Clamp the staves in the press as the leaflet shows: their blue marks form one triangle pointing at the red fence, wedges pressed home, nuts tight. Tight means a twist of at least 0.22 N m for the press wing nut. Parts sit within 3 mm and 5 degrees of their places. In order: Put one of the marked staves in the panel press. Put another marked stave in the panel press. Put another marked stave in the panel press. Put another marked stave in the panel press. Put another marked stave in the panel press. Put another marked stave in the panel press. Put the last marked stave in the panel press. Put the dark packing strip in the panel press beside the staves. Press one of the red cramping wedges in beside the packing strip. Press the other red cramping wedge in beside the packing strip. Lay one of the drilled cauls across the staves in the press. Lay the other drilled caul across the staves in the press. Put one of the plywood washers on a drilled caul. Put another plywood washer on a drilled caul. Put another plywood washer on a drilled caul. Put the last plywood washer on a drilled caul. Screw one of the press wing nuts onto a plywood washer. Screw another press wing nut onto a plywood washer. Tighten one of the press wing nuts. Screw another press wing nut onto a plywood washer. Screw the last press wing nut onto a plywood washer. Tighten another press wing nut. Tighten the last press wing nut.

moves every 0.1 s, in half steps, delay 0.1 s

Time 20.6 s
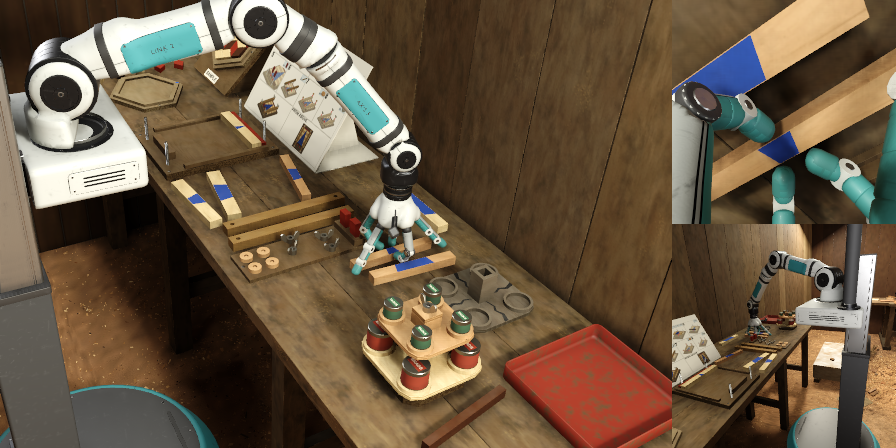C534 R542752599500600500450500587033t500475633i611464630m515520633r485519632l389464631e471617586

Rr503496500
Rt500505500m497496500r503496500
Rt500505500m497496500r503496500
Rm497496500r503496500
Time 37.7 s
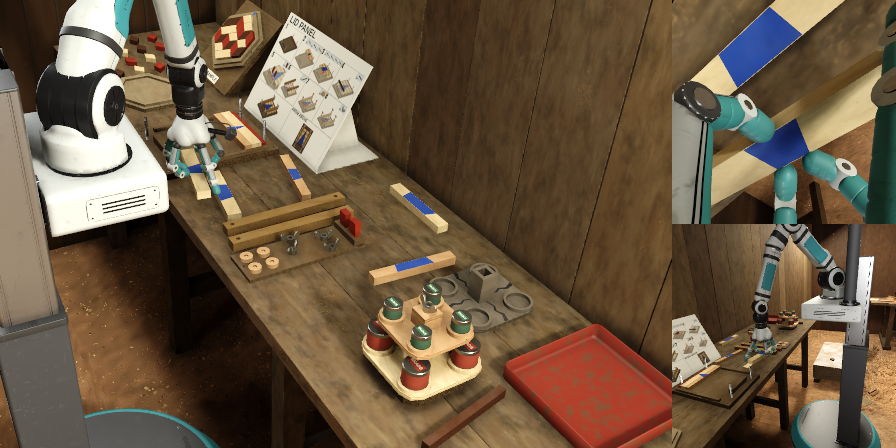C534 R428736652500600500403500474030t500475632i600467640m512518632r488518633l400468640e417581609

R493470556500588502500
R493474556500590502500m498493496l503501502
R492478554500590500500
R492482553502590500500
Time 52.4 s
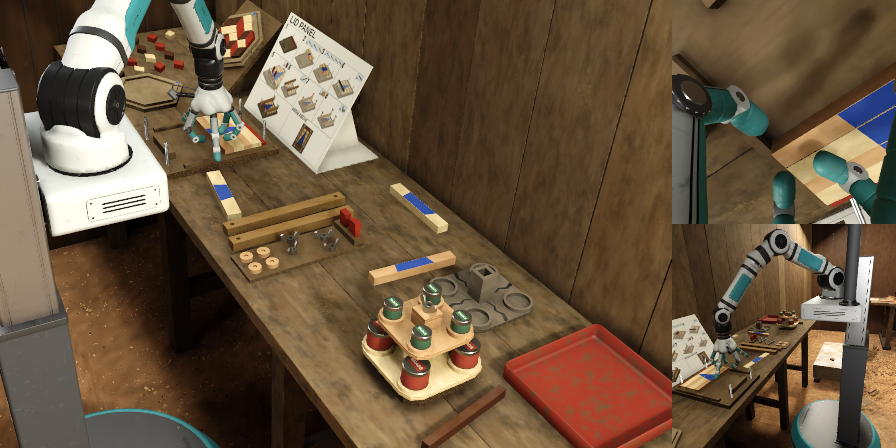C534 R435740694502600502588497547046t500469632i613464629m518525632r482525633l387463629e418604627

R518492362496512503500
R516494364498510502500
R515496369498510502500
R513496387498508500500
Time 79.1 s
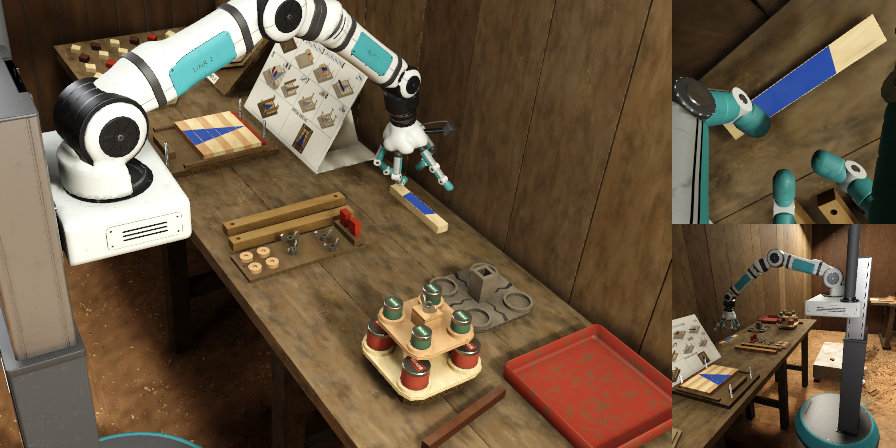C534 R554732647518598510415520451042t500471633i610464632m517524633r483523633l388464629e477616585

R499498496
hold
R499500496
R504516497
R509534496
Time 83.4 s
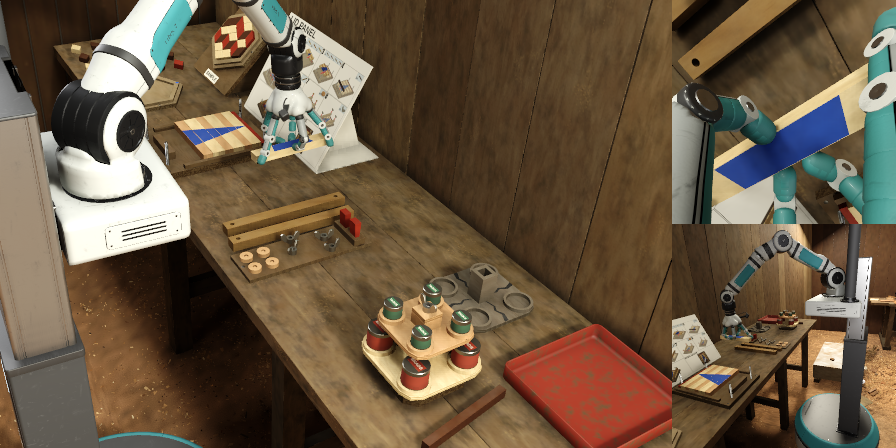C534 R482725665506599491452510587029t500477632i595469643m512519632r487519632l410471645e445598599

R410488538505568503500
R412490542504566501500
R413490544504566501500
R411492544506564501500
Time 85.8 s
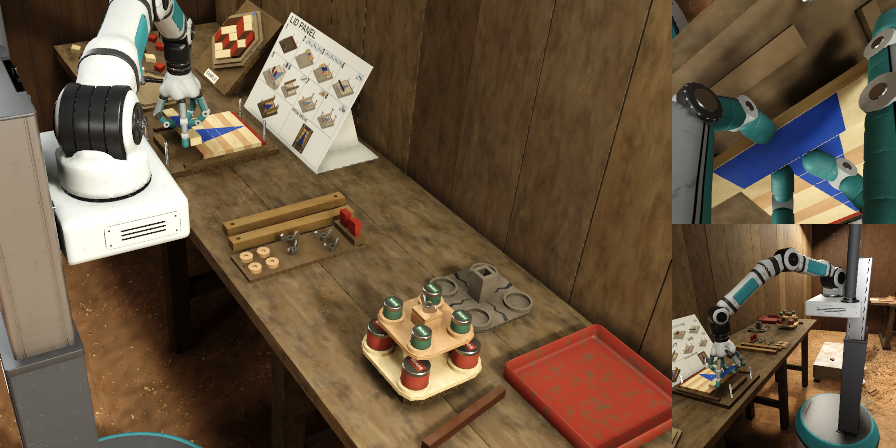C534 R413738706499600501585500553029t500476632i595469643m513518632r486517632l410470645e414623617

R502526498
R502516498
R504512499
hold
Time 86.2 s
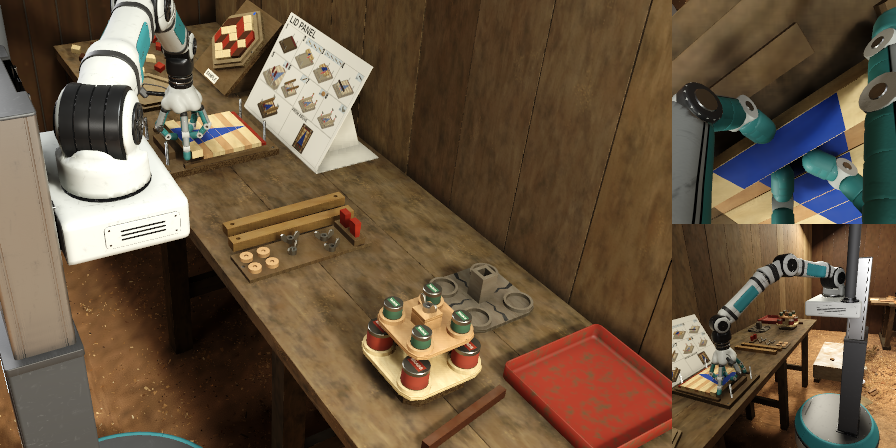C534 R414745706499600502585500553029t500476632i595469643m513518632r486517632l410470645e414628618

hold
R500498498
hold
Rt500505497i504499498m501496498r500496497
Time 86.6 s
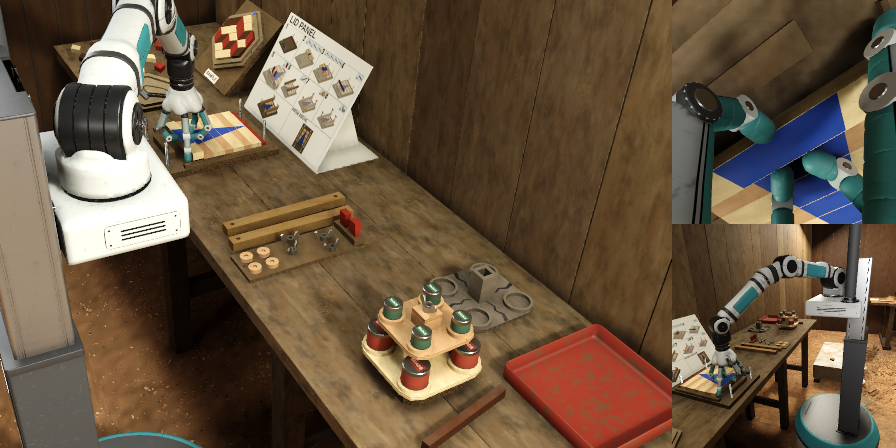C534 R414746707499600502585500553029t500476632i595469643m513518632r486517632l410470645e414629618

Rt500502499i501500499m500499499r500499499
Rt500499500i499500500m500501500r500501500
Ri499500501
Rt500499500m501501500r499501500
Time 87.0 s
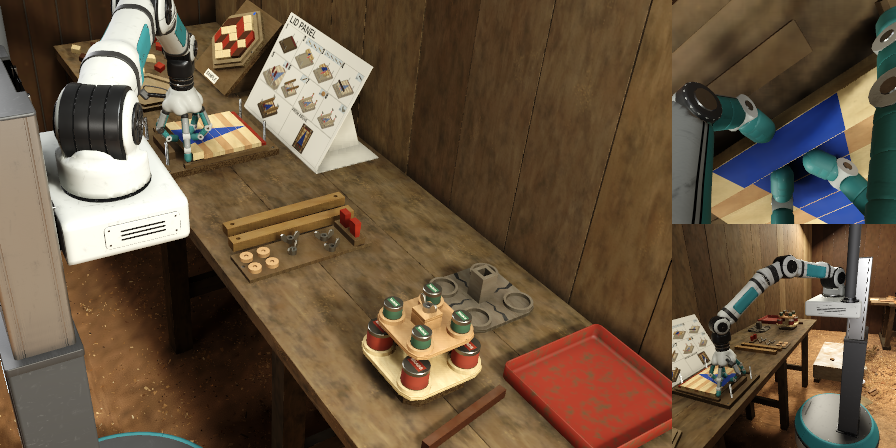C534 R414746707499600502585500553030t500476633i595469643m514518632r486518632l410470645e414629618

Rt500497500i506498496m502503500r498503500l492498496
Ri511497492r498504500l487496492
Ri512496491l482495488
Ri510497493m501502501l487496491
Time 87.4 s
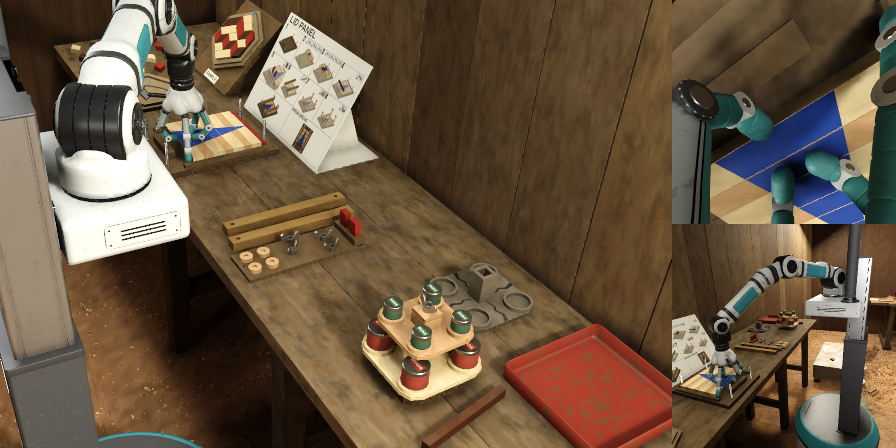C534 R414746707499600502585500553036t500473633i600468640m515520632r484520632l404469642e414629618

Ri508497493l490497492
Rl494498495
hold
Ri503499497
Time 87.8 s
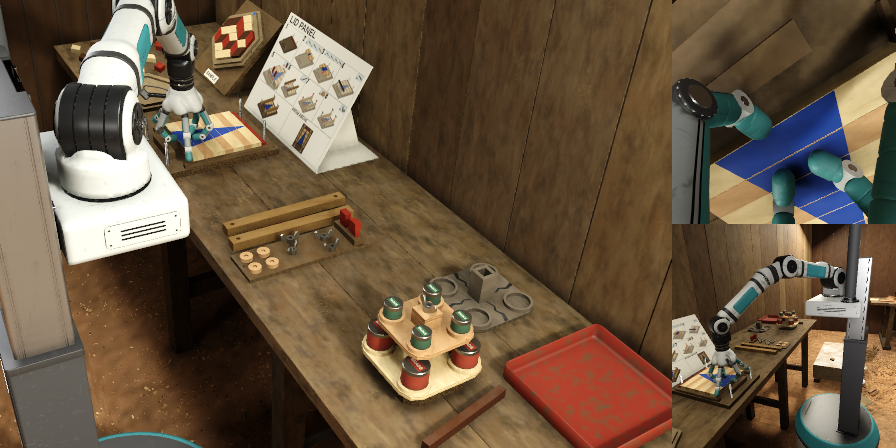C534 R414746707499600502585500553039t500472633i610464632m516522633r484522632l390464632e414629618

R499494496l499499499
R504476489i503499497
R510454480
R528436456500504500500
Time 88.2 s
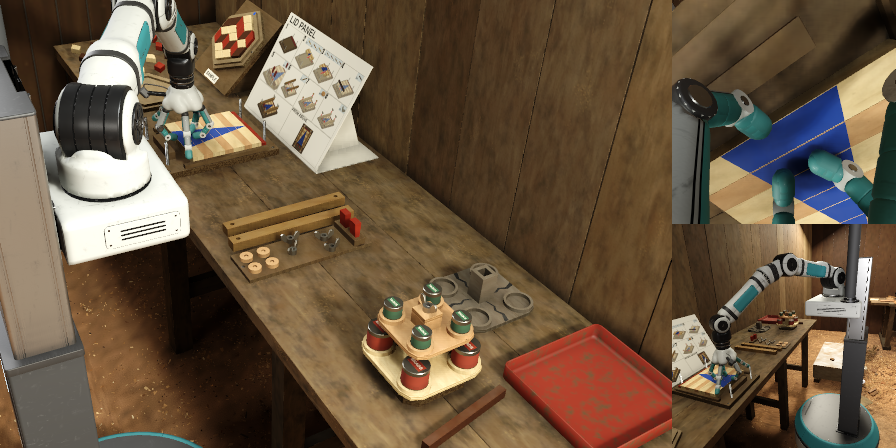C534 R415742705499600502585500553039t500472633i611464631m516522633r484522632l387463629e415624617

R543432428498508500500
R558440409498510502500
R564452400498512502500
R567462395496514503500
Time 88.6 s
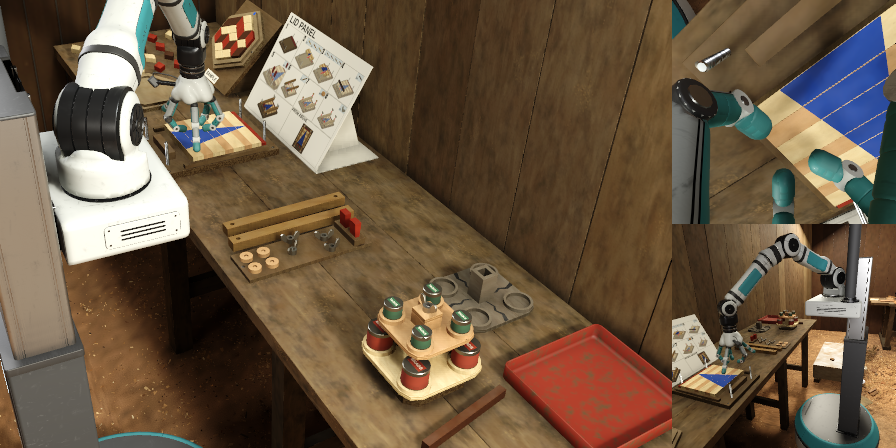C534 R425731690498600502588501548039t500472633i611464631m516522633r484522632l387463629e419606611

R567468393496516503500
R568474391496516503500
R568478391496516503500
R569480393497518505500
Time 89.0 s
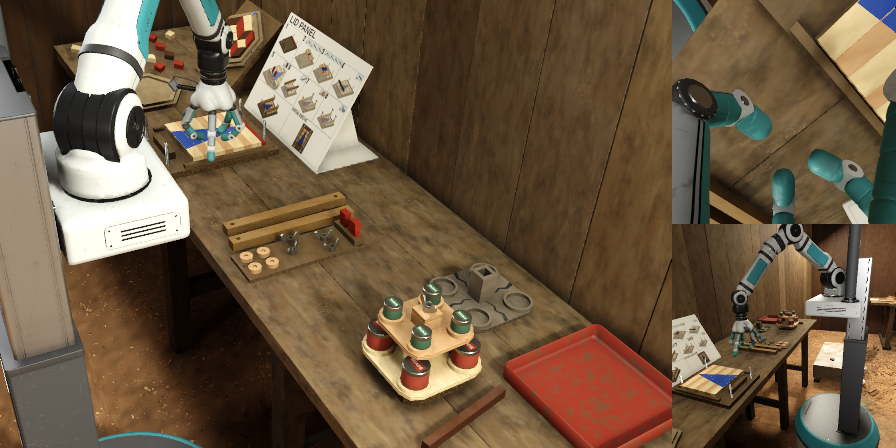C534 R442724665495600501593504536039t500472633i611464631m516522633r484522632l387463629e428587596

R569480393499520504500
R569480393498520502500
R568482391496520503500
R569482393497520505500
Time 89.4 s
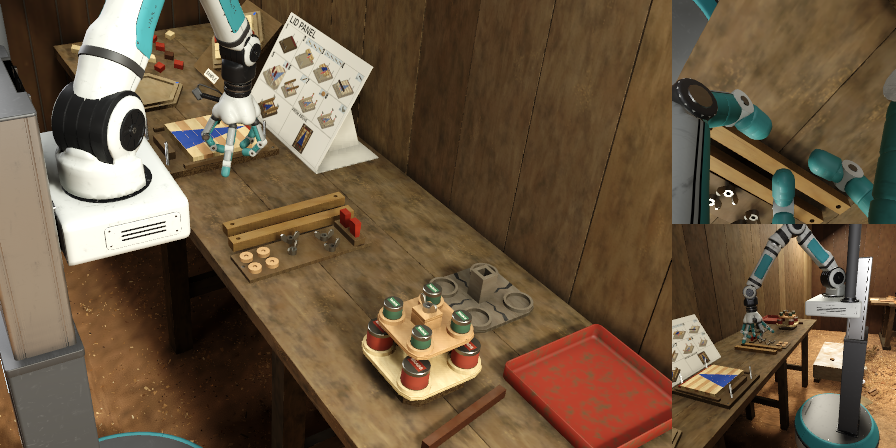C534 R455720645493600501597507523039t500472633i611464631m516522633r484522632l387463629e434579586

R567482393497520505500
R567480393497522505500
R569480393499522504500
R569482393499522504500
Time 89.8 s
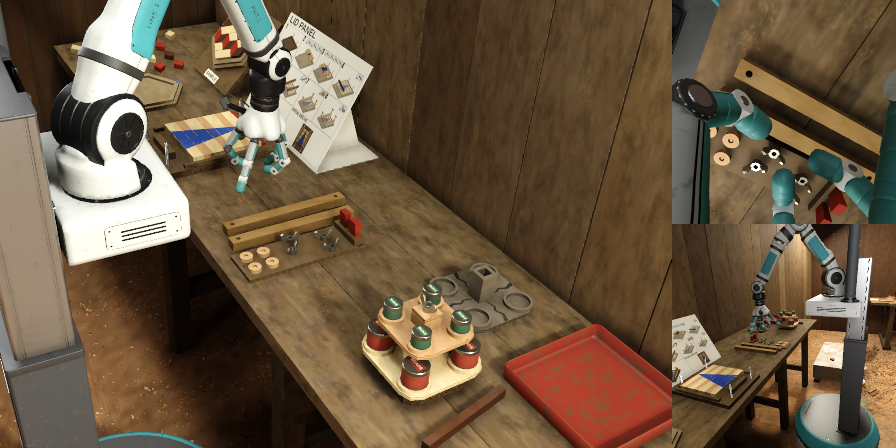C534 R469717622489599501599511507039t500472633i611464631m516522633r484522632l387463629e441573573

R569482393499522504500
R569482395499524504500
R569482395499524504500
R567482393497522505500
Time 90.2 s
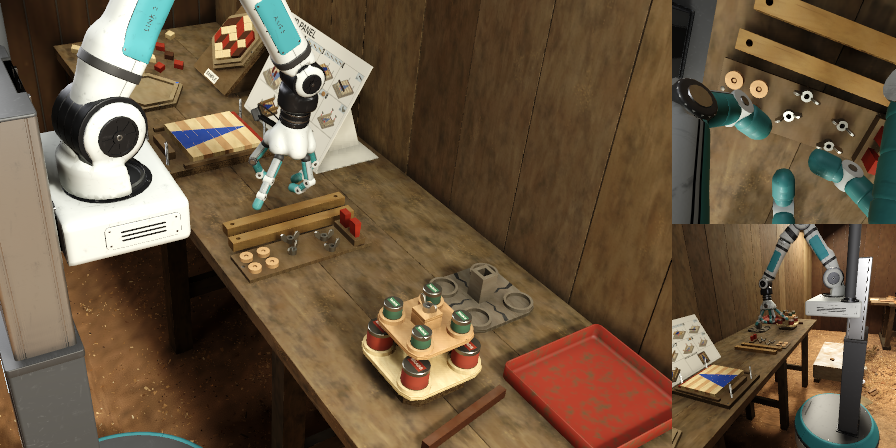C534 R484713599485599504598515490039t500472633i611464631m516522633r484522632l387463629e447569560

R569480393499522504500
R569482393499522504500
R571482392499522504500
R571482392499522504500
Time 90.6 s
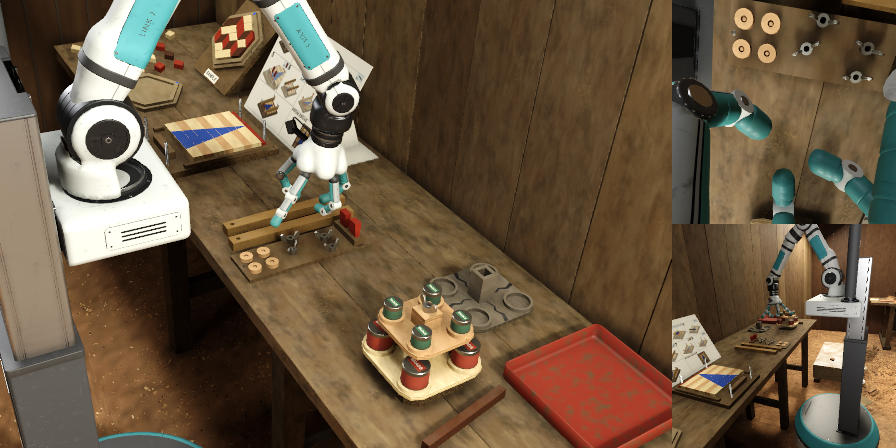C534 R499710577482598507595519474039t500472633i611464631m516522633r484522632l387463629e451568549

R571482392501522504500
R569482393501522504500
R569482393499522504500
R569482393499522504500
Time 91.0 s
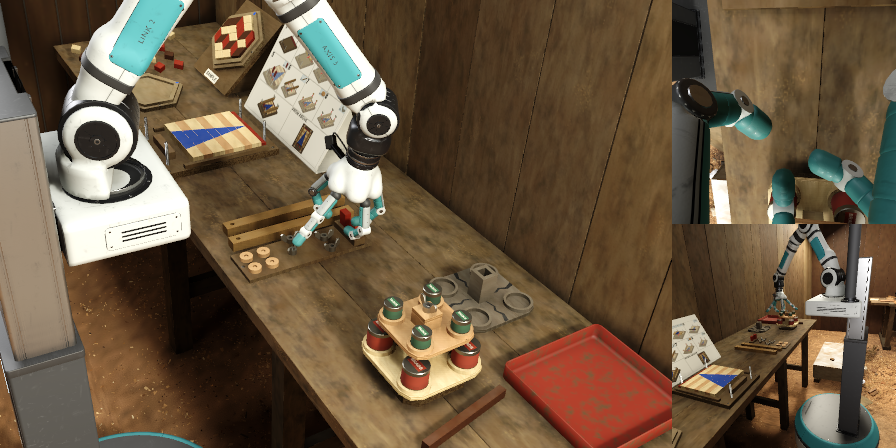C534 R514706554480597511588523459039t500472633i611464631m516522633r484522632l387463629e457569539

R569482393501520504500
R569482393501520504500
R569482393500520502500
R569482393500518502500
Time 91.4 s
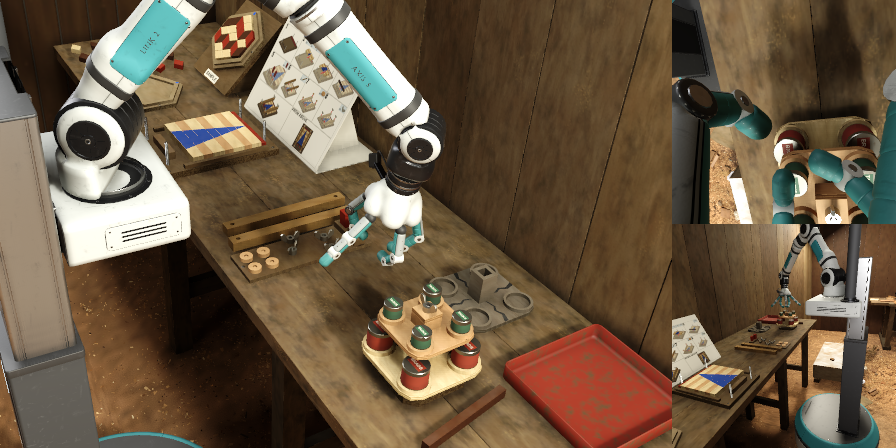C534 R529702531479596515580526446039t500472633i611464631m516522633r484522632l387463629e465573529

R567484393500516502500
R567492393500516502500
R567500393502516502500
R567514395502516502500
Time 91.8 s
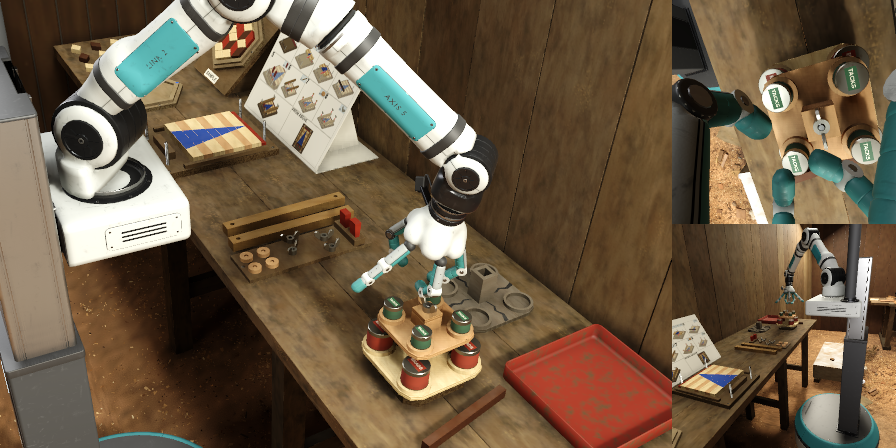C534 R544700508479596519572529437039t500472633i611464631m516522633r484522632l387463629e473582518

R565530397500514502500
R560554409500512502500
R550576421500510500500
R534596444500508500500
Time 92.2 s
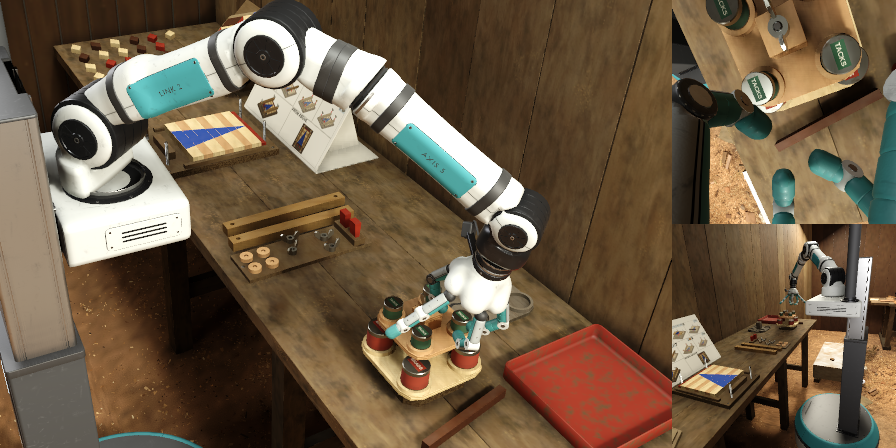C534 R558709487479595523565531430039t500472633i611464631m516522633r484522632l387463629e485599506

R522602465
R511584484
R503558495
R498528500
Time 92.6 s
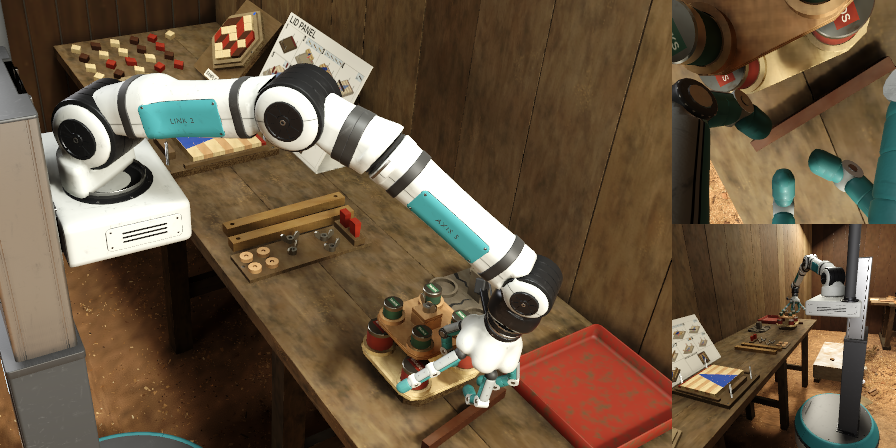C534 R562728480479595524563532429039t500472633i611464631m516522633r484522632l387463629e492619499

R496508503
hold
hold
hold
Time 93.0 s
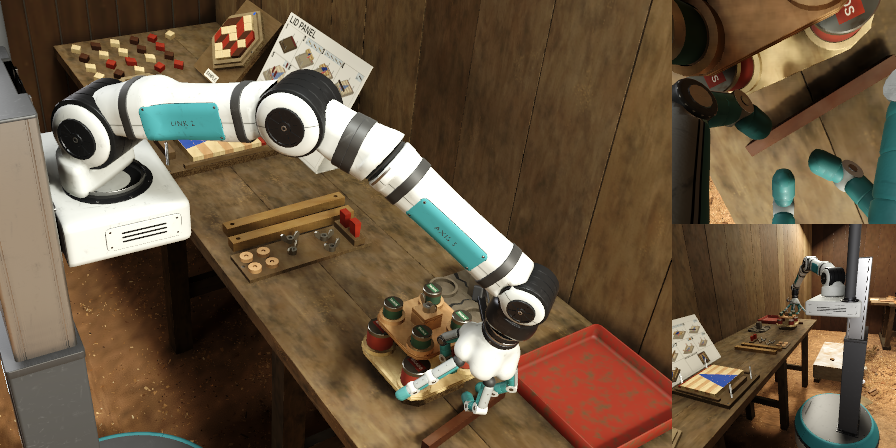C534 R562730480479595524563531429039t500472633i611464631m516522633r484522632l387463629e492621499

R498498500
R500508502t500504500m498497500r502498500
R504526501t500505500m497496500r503497500
R507546503t500505500m497496500r503497500
R511564504t500500499i502500498m499499500r500499500
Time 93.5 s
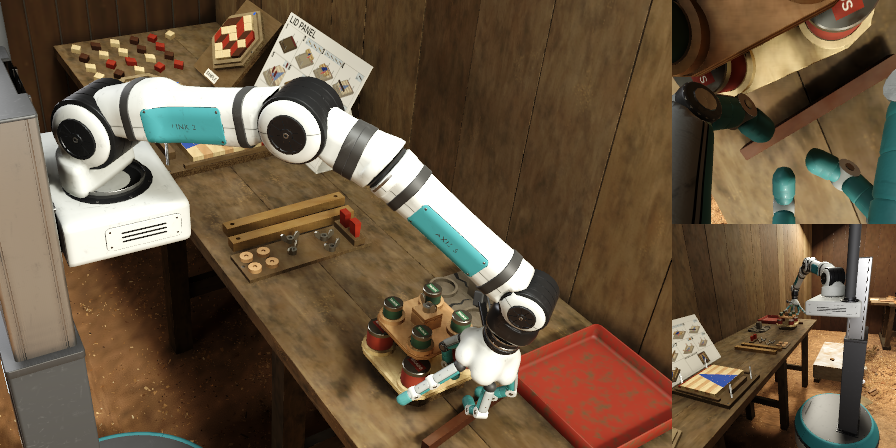C534 R563734480479595524563531429032t500476633i611464631m514519633r486520632l387463629e493624499

R511568504t500502498i500500499m498497498r502498499l501501501
R507564503t500499500i502500498m500499500r499500500l500501500
R504550501t500502500i502499498m499498499r501498499l500501500
R500536500t500504498i500500499m498497498r502497498l504501504
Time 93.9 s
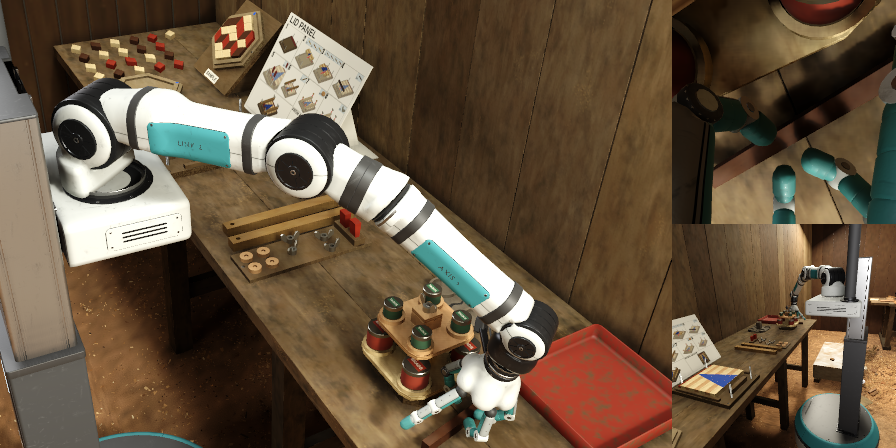C534 R566749481479595524563532429029t500477632i609465633m513517632r486519632l388464630e496638499

R498520500t500506497i496501503m496495497r504495497l506502505
R498508500t500499501i504499496m501501501r500500501l499499499
Rt500497503
Ri510497491
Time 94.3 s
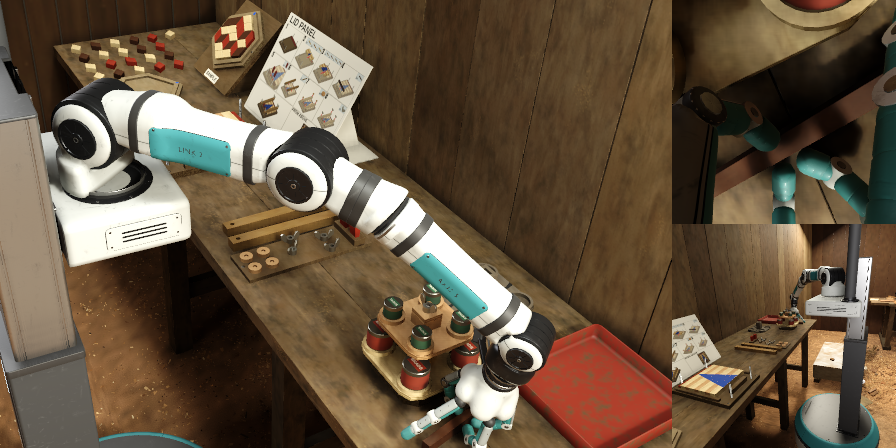C534 R566753481479595524563531429023t500480630i606466635m511515631r488516631l390464632e496644499

hold
Ri504499496
Ri502499498
R496496503
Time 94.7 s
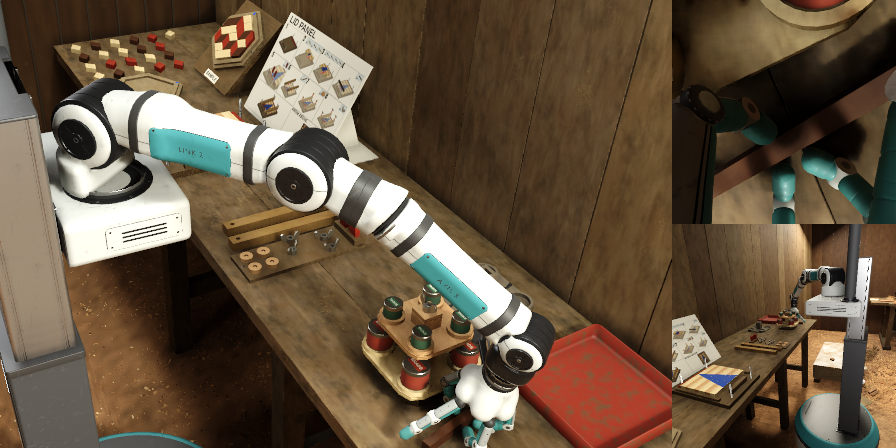C534 R566753481479595524563531429027t500478633i611464631m513517632r487517632l388463630e496644499

R495496505
R496496503
hold
hold
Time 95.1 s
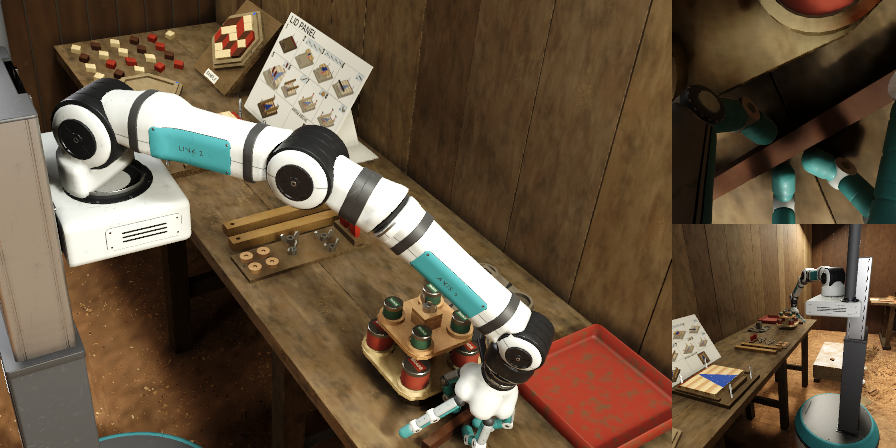C534 R566753481479595524563531429028t500478633i613463629m513517632r487517632l388463630e496643499

Rt500502500m499499500r501499500
Rt500505500m497496500r503496500
Rt500505500
Rt500505500m497496500r503496500
Rt500501500m498498500r503496500
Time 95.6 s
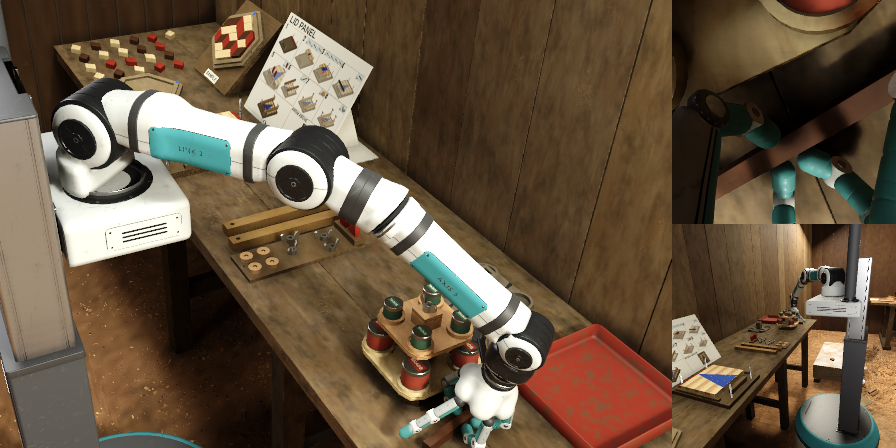C534 R566753481479595524563531429020t500482633i613463629m511514633r489514633l388463630e496643499

Rt500503497i499500501m498498498r501498498l501500500
Rt500506495i496501503m497495496r503496496l503501503
Rt500509493i493502506m496494494r504494494l506502505
R498494500i494502505l506502505
R501474496t500506497i494502505m497493495r503493495l506502505
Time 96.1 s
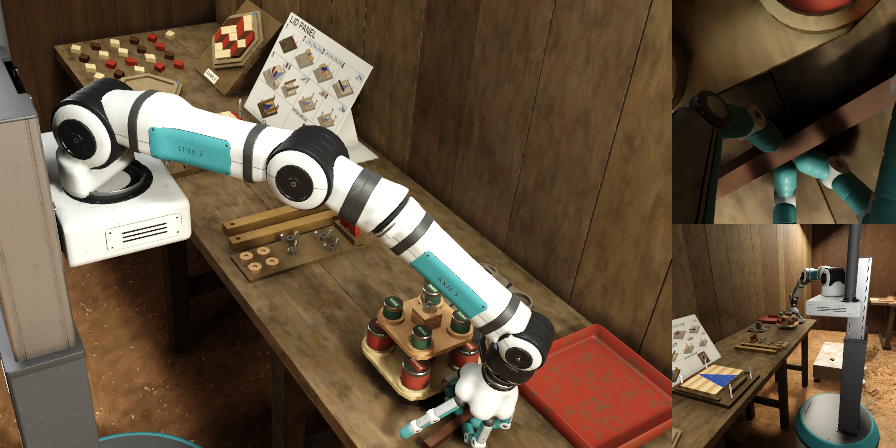C534 R566753481479595524563531429016t500485630i609464632m509514632r491514632l390464632e496643499

R504448489i494502505m497492495l506502505
R496414478t500505498i494502505l506502504
R482390469i494502504l506502504
R458378463r502493495l506502504
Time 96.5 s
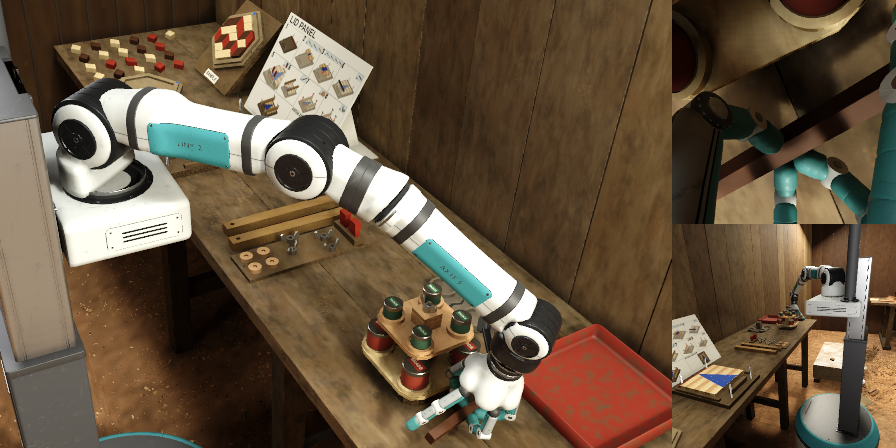C534 R566743478479595524563531429015t500485631i603466638m508514632r492514632l398466638e495636498

R436380466i498501501m498492494l506502504
R425384482500496500500i496501502r502493495l506502504
R422392507500492500500i495502503
R421408542498488500500
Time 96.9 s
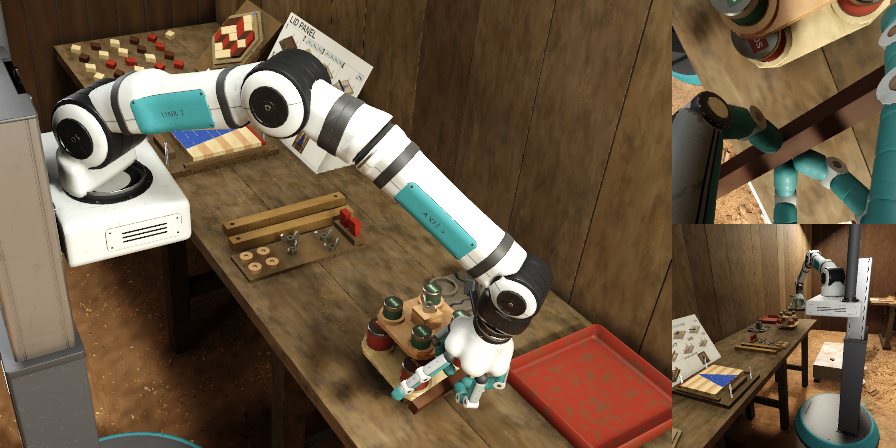C534 R555718472480595523564531429015t500485631i598468641m508513632r492513632l405469643e486609496

R419422575498486502500i496502502m499492494
R422444601500484502500
R427464614500482500500
R428480620500482500500i497501501r501492495
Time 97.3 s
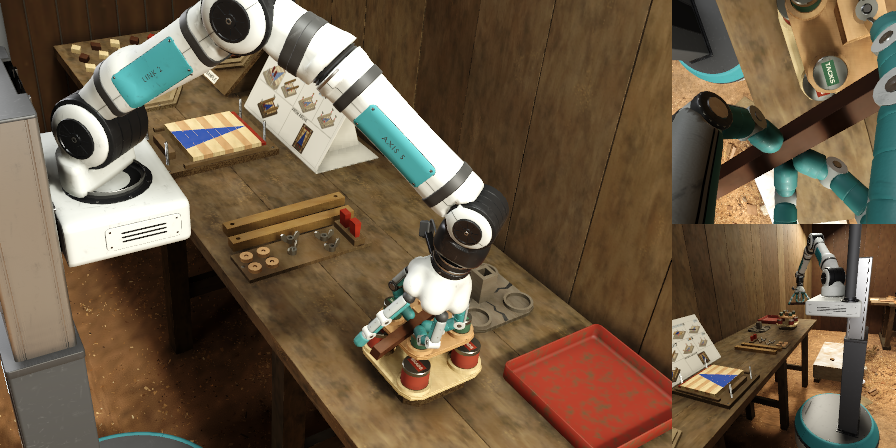C534 R538701486478595520570530435015t500485631i592470644m508513632r492513632l407469644e473585506

R428490622500480500500
R428496620500480500500
R428500620500478500500
R427502618500478500500
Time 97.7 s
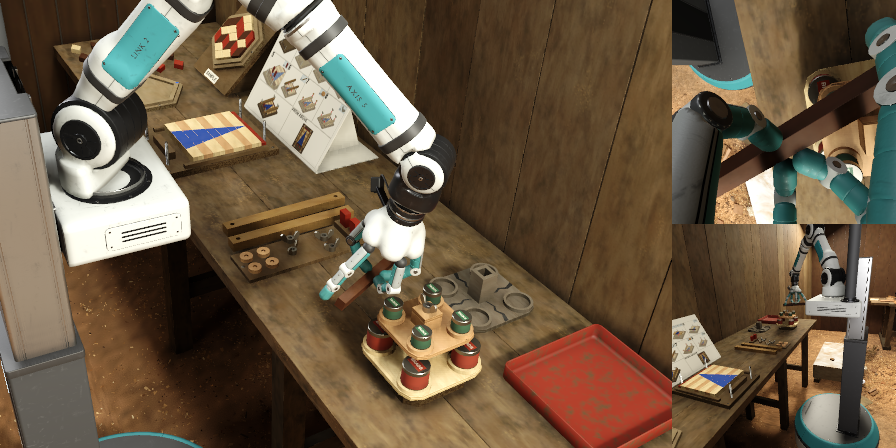C534 R523699511476596516579529446014t500484632i589471645m508513631r492513631l407469644e462573519

R429506618500478500500
R429508618502478498500t500507495m500493496r500493495
R429510618502476498500
R429510616502476500500
